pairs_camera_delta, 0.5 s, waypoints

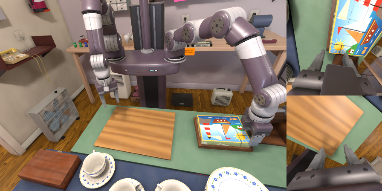R -168 34 749, 9 80 59, -88 35 -34, 60. L 434 162 586, 22 72 66, 13 -69 71, 60. Base. Camera 1357, -9 -80 -59

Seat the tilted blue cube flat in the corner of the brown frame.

R: position x=+0 y=-1 z=+0 rotation rx=+0.1 ry=+0.0 rz=+0.0 | L: position x=-60 y=-88 z=+13 rotation rx=-4.7 ry=+0.1 rz=+0.9 | base forward=+0 left=+0 turn_left=+0.0
